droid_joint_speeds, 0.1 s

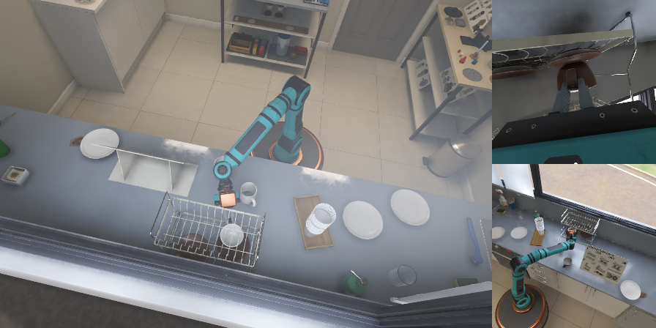R joints 25 9 98 77 48 -95, 864 -190 118, 84 41 -36, -44 90 0, 16. Base. Camera 1276 -74 1329, -51 -9 -86, -27 96 6

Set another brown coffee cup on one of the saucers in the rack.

[-0.07, 0.06, -0.01, 0.05, -0.07, -0.05, 1.00, 0.000, 0.000, 0.00]
